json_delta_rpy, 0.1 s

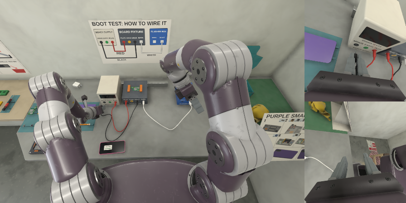R 346 -214 322, -43 -55 -72, -86 1 51, 49. L 540 295 55, 69 -19 -70, -2 -97 24, 10. Base. Head -3 54. Camera 16 -2 837, 58 -3 -81, -5 -100 0

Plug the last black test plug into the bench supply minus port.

{"left": {"position": {"x": 2.3, "y": -0.2, "z": -0.1}, "grip": 0.00}}
